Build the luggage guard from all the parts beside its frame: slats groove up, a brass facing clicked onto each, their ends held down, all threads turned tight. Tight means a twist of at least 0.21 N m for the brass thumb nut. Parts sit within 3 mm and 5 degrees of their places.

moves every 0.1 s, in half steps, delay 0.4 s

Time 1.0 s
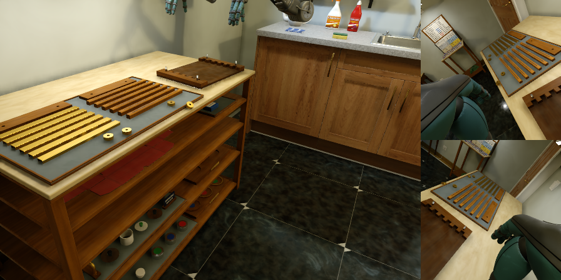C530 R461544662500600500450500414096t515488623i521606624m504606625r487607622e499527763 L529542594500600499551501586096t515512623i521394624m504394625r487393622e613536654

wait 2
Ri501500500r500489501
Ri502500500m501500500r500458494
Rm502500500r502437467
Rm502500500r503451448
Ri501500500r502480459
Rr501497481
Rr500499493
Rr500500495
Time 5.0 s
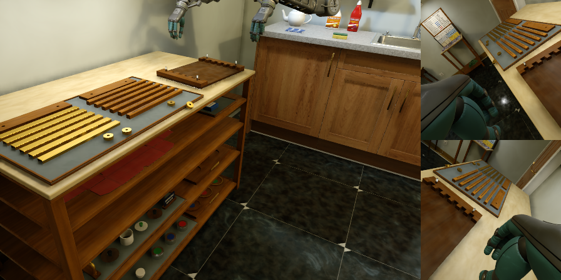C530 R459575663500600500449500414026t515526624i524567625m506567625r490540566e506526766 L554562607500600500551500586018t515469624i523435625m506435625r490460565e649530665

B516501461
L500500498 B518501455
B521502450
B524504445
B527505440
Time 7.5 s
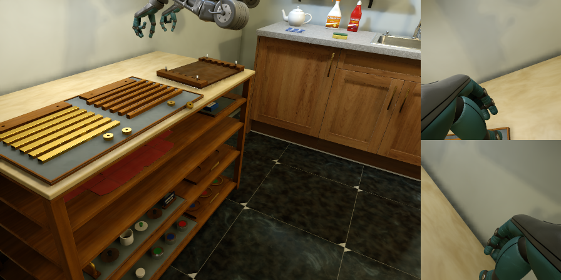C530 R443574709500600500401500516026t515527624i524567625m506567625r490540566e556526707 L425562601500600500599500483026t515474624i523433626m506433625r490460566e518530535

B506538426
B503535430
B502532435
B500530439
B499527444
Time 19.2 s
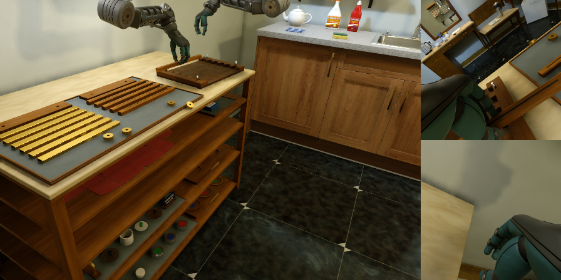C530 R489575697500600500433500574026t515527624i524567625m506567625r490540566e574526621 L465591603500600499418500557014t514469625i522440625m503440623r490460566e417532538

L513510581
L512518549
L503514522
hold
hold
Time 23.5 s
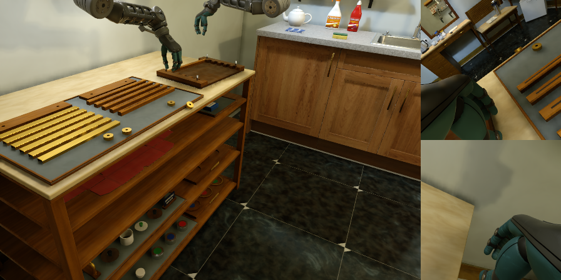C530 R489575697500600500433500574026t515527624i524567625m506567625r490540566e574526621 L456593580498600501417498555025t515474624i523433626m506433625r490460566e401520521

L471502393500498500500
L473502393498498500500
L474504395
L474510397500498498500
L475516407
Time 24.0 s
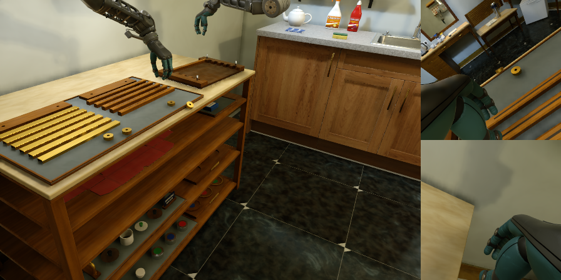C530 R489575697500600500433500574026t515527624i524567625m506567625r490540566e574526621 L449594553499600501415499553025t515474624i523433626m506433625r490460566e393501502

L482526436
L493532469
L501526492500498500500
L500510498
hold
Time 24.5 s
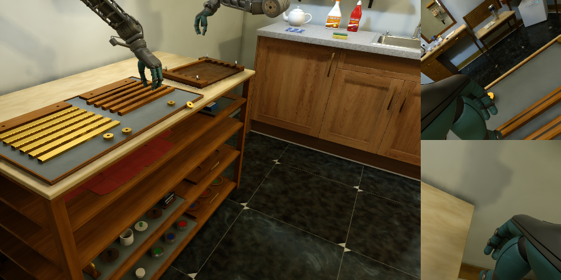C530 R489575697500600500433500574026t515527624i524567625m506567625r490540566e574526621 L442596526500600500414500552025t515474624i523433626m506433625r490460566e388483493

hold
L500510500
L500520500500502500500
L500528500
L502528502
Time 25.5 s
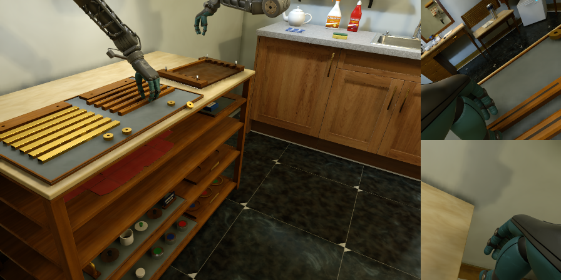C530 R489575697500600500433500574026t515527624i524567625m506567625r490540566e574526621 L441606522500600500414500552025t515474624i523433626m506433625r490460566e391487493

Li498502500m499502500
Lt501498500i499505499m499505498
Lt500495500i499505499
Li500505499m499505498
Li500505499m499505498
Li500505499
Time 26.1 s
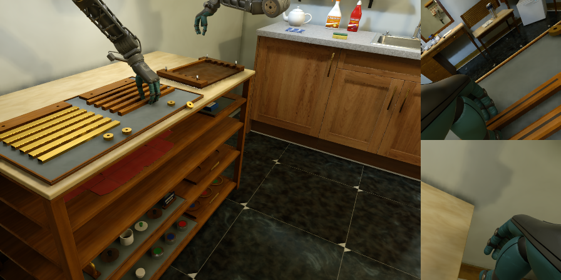C530 R489575697500600500433500574026t515527624i524567625m506567625r490540566e574526621 L441608522500600500414500552024t515473624i522434626m505434625r490460566e391489494

Li499505499m500504498
Lm500504498
Li499503499m500504498
Lm500504498
Li500502499
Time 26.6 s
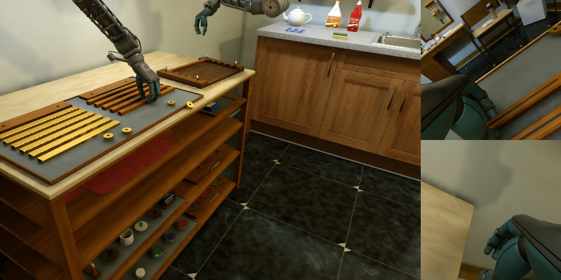C530 R489575697500600500433500574026t515527624i524567625m506567625r490540566e574526621 L441608522500600500414500552015t515471625i522441625m504441622r490460566e391489494

Lt500496499
L500500500
L500488500
L500470502
L501442506
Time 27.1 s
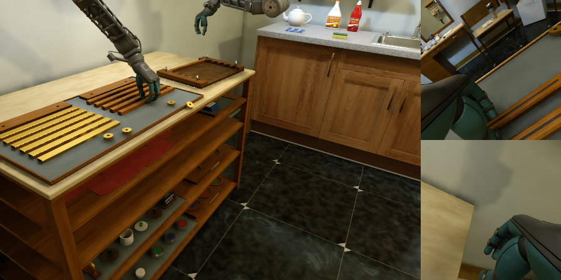C530 R489575697500600500433500574026t515527624i524567625m506567625r490540566e574526621 L441608522500600500414500552015t515472625i521442624m504442621r490460566e391489494

L505422517
L516430548
L528456579500502500500
L536480602
L537494608500502500500
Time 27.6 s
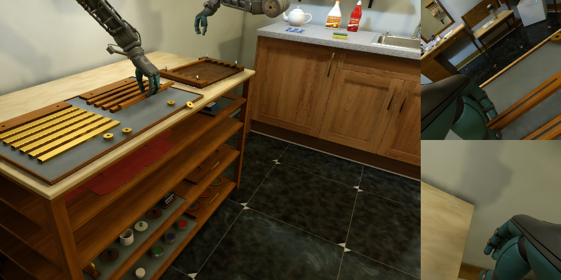C530 R489575697500600500433500574026t515527624i524567625m506567625r490540566e574526621 L441599523500600500414500552015t515472625i521442624m504443621r490460566e389485493

L537500606
L537502606500502502500
L537500608
L537500608500502502500
L537500608
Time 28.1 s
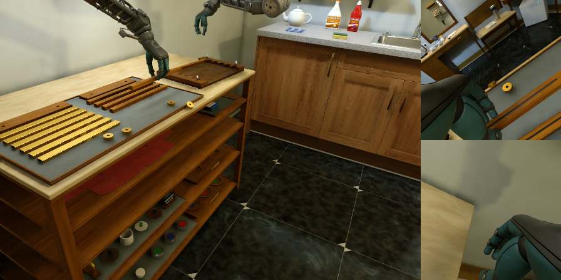C530 R489575697500600500433500574026t515527624i524567625m506567625r490540566e574526621 L449591545500600500415500553015t515472625i521442624m504443621r490460566e391492496

L537500606502504500500
L537500606
L537500606500502502500
L537500606500502502500
L537500606
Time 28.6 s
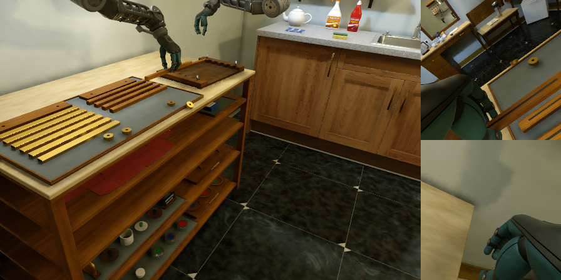C530 R489575697500600500433500574026t515527624i524567625m506567625r490540566e574526621 L458591572499600500416499554015t515472625i521442624m504443621r490460566e400515512

L537500606502502502500
L537500606502502502500
L537500606
L537502606500502500500
L536508600
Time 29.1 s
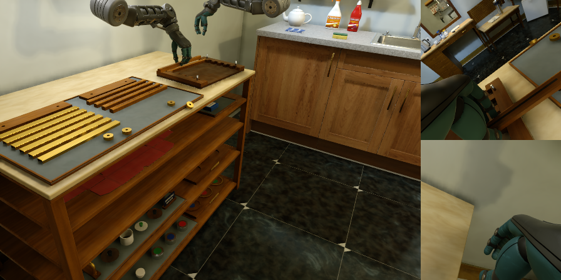C530 R489575697500600500433500574026t515527624i524567625m506567625r490540566e574526621 L468591600498600500417498556015t515472625i521442624m504443621r490460566e410529535

L532516590502502502500
L519528556502502502500
L508536523
L501528504
hold
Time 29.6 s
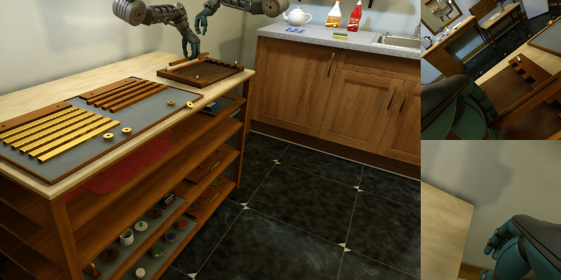C530 R489575697500600500433500574026t515527624i524567625m506567625r490540566e574526621 L477592627498600501418498558015t515472625i521442624m504443621r490460566e422533562

hold
hold
L501504494503504508500
L505508491504508514500
L505514495502506512500
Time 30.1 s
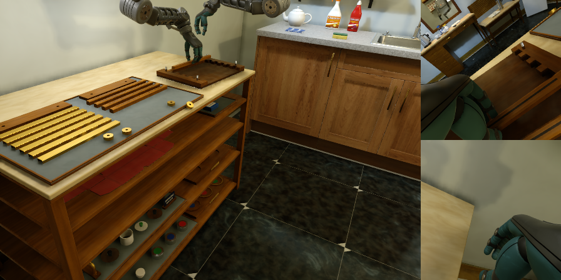C530 R489575697500600500433500574026t515527624i524567625m506567625r490540566e574526621 L479598632497600501419497558015t515472625i521442624m504443621r490460566e426532570

L504518499501504506500
L503516504
L503512504
L503512504502500500500
L500516500504500497500
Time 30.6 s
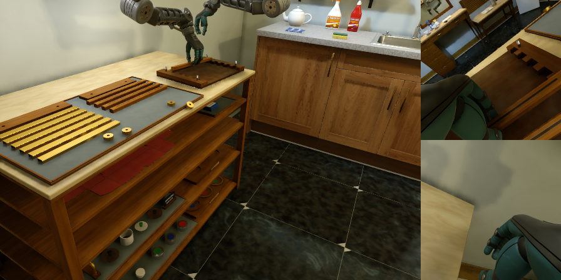C530 R489575697500600500433500574026t515527624i524567625m506567625r490540566e574526621 L479600631490599503422490561015t515472625i521442624m504443621r490460566e427532571

L500516498504500497500
L497514496504500497500
hold
hold
hold
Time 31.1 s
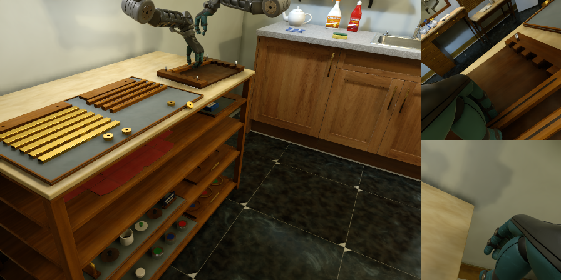C530 R489575697500600500433500574026t515527624i524567625m506567625r490540566e574526621 L480604632491599505422489562015t515472625i521442624m504443621r490460566e428532572

Lt500498500i500501500m500501500
Lt499500500i500501500m500501500
Lt500502500i500498500m500498500
L500498500t500503500i500496500m500496500
L500480500
L498458498i500496500m500498501
L489438479500498498500t501500499i501496500m501497502e479502469
L479430455t501499499i502496501m502495503
L466452424498498498500
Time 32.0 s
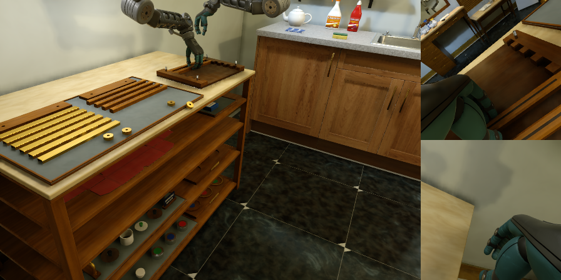C530 R489575697500600500433500574026t515527624i524567625m506567625r490540566e574526621 L479605631491599506422489562019t514475625i521440624m504441621r490460566e428532571

L457482407498496498500t500499500i501498501m501497502
L451502396m501498501
L453504394497496496500
L453504394497496496500
L451504394497496496500
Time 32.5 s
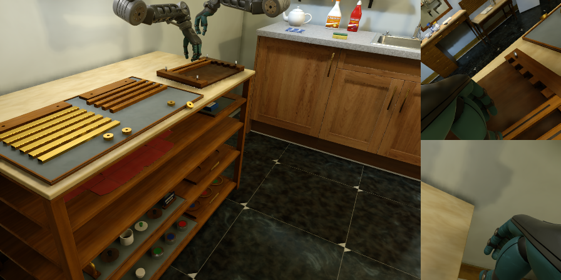C530 R489575697500600500433500574026t515527624i524567625m506567625r490540566e574526621 L476592623492599506421490561025t515475624i523434625m505435624r490460566e420532561

L451506394498496498500
L451504396498496498500
L451504396497498496500
L451504396497498496500
L453504394498496498500
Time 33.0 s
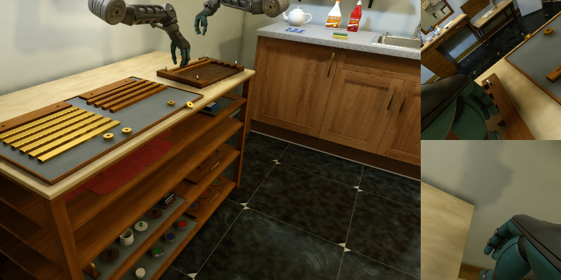C530 R489575697500600500433500574026t515527624i524567625m506567625r490540566e574526621 L463592596495600505419493558026t515474624i523433625m506433625r490460566e407527534

L453504396498496498500
L451504396497496496500
L451504396497496496500
L453502394497496496500
L453504396
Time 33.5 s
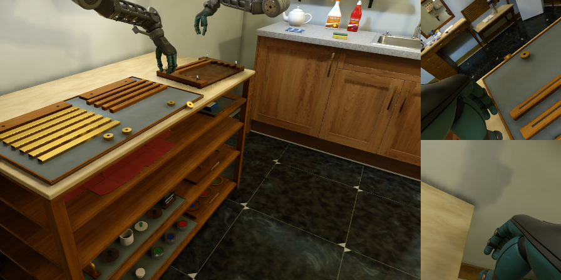C530 R489575697500600500433500574026t515527624i524567625m506567625r490540566e574526621 L451593569496600503417495555026t515474624i523433625m506433625r490460566e396512511

L452508398498498498500
L457514405498496498500
L472526436
L485536466
L496526490
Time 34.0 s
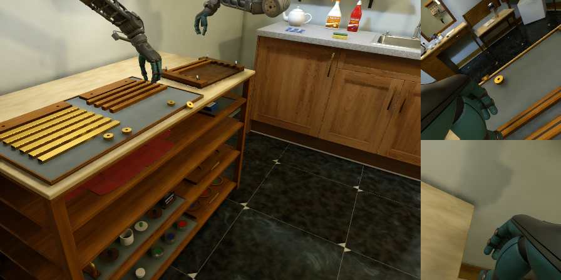C530 R489575697500600500433500574026t515527624i524567625m506567625r490540566e574526621 L439594542499600501415498553026t515474624i523433625m506433625r490460566e388489497

L500510498
hold
hold
L500510500498500498500
L500520500
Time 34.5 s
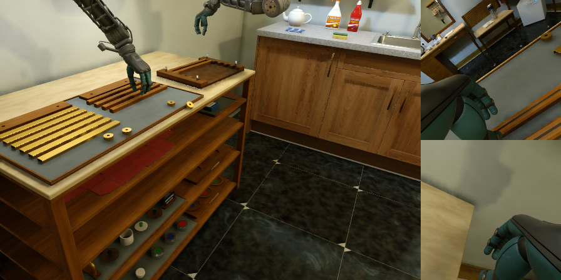C530 R489575697500600500433500574026t515527624i524567625m506567625r490540566e574526621 L432600527500600500414500551026t515474624i523433625m506433625r490460566e387483494

L500528500
L502528500
L502522498
L500516500
hold
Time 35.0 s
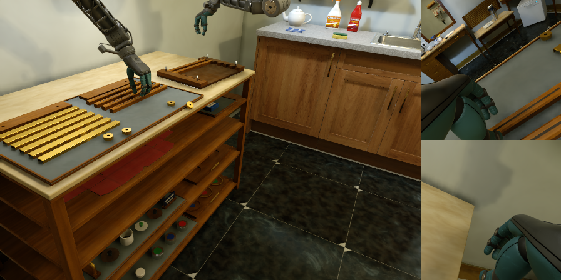C530 R489575697500600500433500574026t515527624i524567625m506567625r490540566e574526621 L432603527500600499414501551026t515474624i523433625m506433625r490460566e388485495

hold
hold
Li498502500m499502500
Lt500497500i499505499m499505498
Lt500495500i499505499
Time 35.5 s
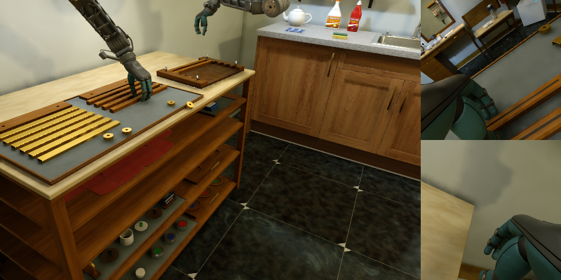C530 R489575697500600500433500574026t515527624i524567625m506567625r490540566e574526621 L432608527500600499414501551026t515474624i523433625m506433625r490460566e389489496

Li500505499m499505498
Li499505499m499505498
Li499505498
Li499505498m499504498
Li500505498m499504498
Lm500504498
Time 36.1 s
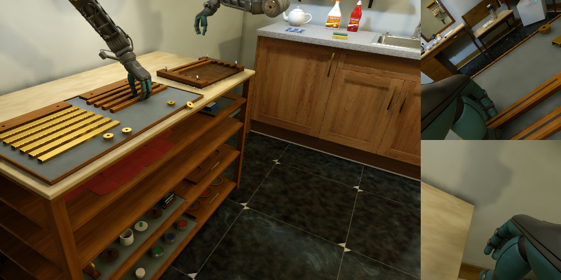C530 R489575697500600500433500574026t515527624i524567625m506567625r490540566e574526621 L432608527500600499414501551017t515470625i522439624m505439623r490460566e389489496

L500502500i500505499m500504498
Li500505498
hold
L498500500
L498488500i500503499
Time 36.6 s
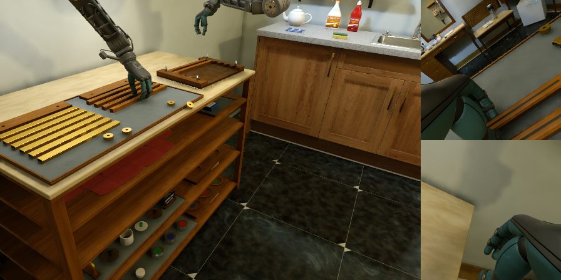C530 R489575697500600500433500574026t515527624i524567625m506567625r490540566e574526621 L432607527500600499414501551015t515472625i522442623m504442621r490460566e389489496

L500472502t500495499m500501499
L503444504m500501500
L508424513
L523432541500502502500
L539454571502504502500
